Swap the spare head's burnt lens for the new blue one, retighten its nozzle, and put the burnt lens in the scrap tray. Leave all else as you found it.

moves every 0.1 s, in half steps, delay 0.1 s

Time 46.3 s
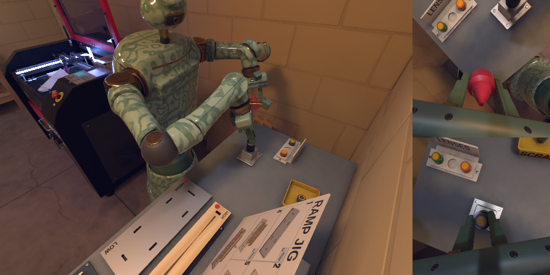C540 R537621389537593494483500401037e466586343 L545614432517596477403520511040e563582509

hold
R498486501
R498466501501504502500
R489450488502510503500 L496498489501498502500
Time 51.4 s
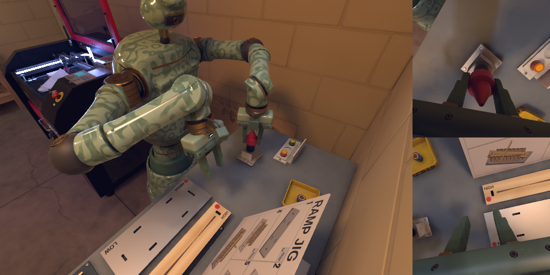C540 R501606340522596481433500426041e423576330 L535625390501600500594500466040e543566461

L498500501498602501500
L498500501498602501500
L498500501498602501500
L500500500498602501500
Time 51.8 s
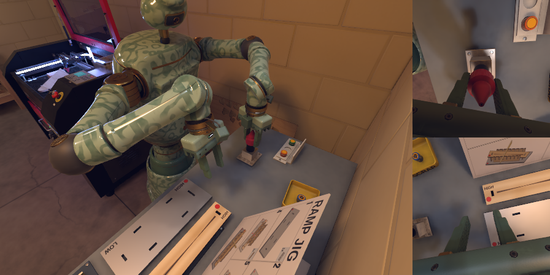C540 R501606340522596481433500426041e423576330 L535625390500600500545500411040e543564461

L500500500500602500500
L500500500500602500500
L500500500498602501500
L500500500498602501500
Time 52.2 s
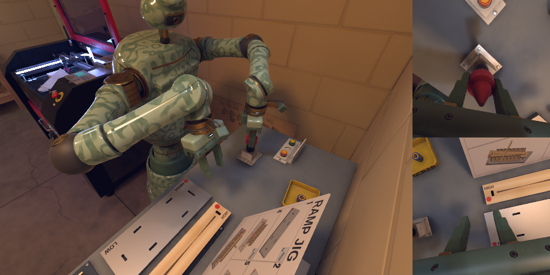C540 R501606340522596481433500426041e423576330 L535625390500600500472500404040e542562461

L499500498500596500500
L499500498498560501500
L499500498498522501500
hold
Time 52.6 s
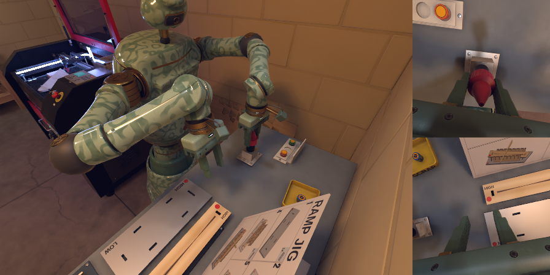C540 R501606340522596480433500426041e423576330 L535625390500600500426500433040e541561461

hold
L499500498500484500510
L499500498500462500500e503510501
L499500498498430501500
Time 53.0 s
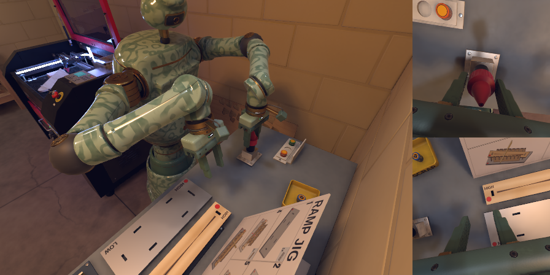C540 R501606340522596481433500426041e423576330 L535625390500600501431501427050e541561461

L500500500498406501500
L499498503500396500500
L498498501500392500500
L500500500500392500500
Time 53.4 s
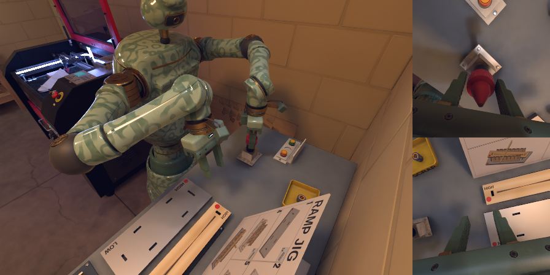C540 R501606340522596481433500426041e423576330 L535625390500600500492500400050e542562461

L500500500501392502500
L498498501501394502500
L498498501500394500500
L501498502500392500500e505514501
